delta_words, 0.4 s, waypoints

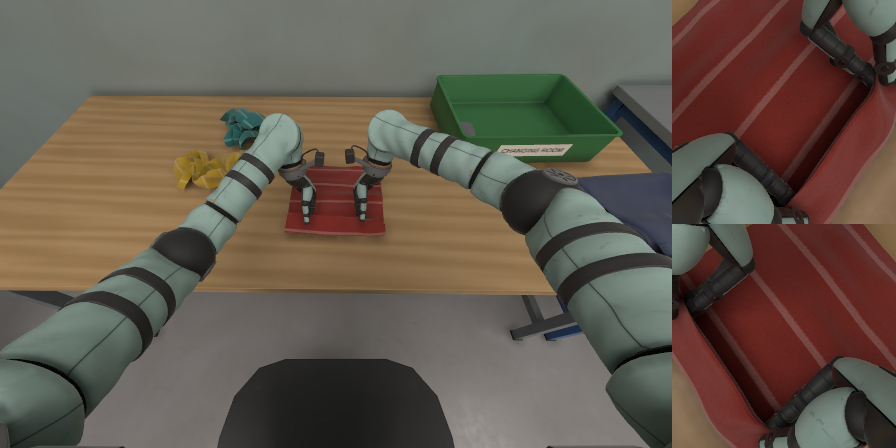R 60 508 355, -5 62 -79, -23 76 61, 0, tips 12 30 106, 15 41 105, 7 40 107. L -66 511 348, 4 62 -79, -22 -76 -61, 0, tips 12 -30 105, 14 -42 105, 2 -40 106. Base. Head 0 48. Camera 534, 0 84 55, 100 0 0

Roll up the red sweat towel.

R right 0 tipaway 0 open 1t503524491i501487495m498492496 L right 1 near 1t503480493i502512496m502507496 B500500500 E500500
